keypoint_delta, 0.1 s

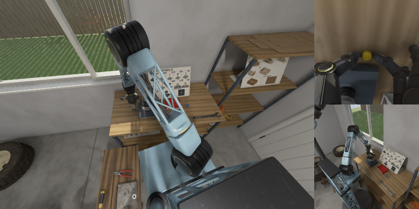R -218 828 601, 0 100 0, -15 0 99, 35, tips 0 -30 175, 30 104 172, 0 28 178, -30 104 172. Camera 854, 0 80 60, 100 0 0

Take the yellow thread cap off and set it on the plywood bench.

R500481500501500488498500512t500495500i500518488m500504500r500518488
